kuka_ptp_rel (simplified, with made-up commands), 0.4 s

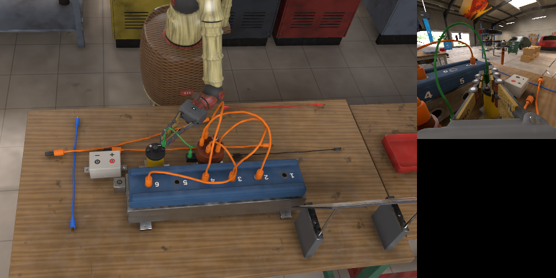R joints -7 -11 93 74 -122 73 -22, 609 -157 984, 67 -74 -6, -74 -67 3, 12. Torso joints 220. Base. Camera 1589 -351 2262, -59 21 -78, 20 97 11

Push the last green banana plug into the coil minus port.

PTP_REL {A1 0.03, A2 1.16, A3 0.33, A4 -0.91, A5 -0.18, A6 0.30, A7 0.52}
GRIP(0.4)
